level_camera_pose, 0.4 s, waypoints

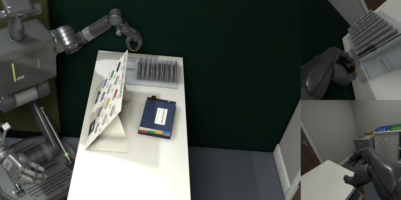R -289 1181 850, 84 53 10, 29 -29 -91, 35, tips 15 22 124, 24 72 125, 7 72 125, -10 40 66, -21 39 60. L 15 1301 1817, 0 100 6, -100 0 -6, 17, tips 15 -31 124, 24 -62 125, 6 -63 125, -10 -43 56, -22 -42 51. Base. Camera 1383, 6 68 73, 100 -9 0
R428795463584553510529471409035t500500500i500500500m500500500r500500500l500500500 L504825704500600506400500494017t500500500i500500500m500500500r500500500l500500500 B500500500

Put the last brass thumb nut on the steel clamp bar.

R428795462584553510529471409035r500500499 L509822692512599502401512508001t501482494i499508498m500511496r501501501l501500500
